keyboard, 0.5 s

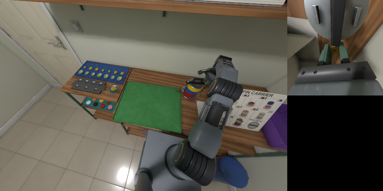R 517 578 537, 1 100 1, -13 -1 99, 25. Base. Head 14 55. Camera 744, 0 82 57, 100 0 0

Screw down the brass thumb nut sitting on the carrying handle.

> e61 j1 x8
